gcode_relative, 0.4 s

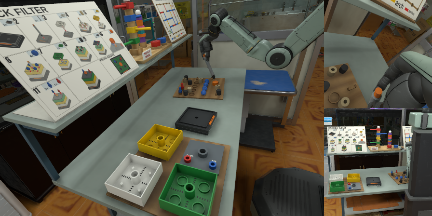R 691 -156 175, -3 -4 -100, 71 -71 1, 6, tips 20 38 148, 21 73 150, 8 53 83, -13 49 74. Base. Camera 316 914 494, 50 -70 -50, -85 -52 -12

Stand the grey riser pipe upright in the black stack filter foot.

G91 G1 X-11.4 Y19.9 Z33.3 A-3.0 B2.7 C8.6 S0.0
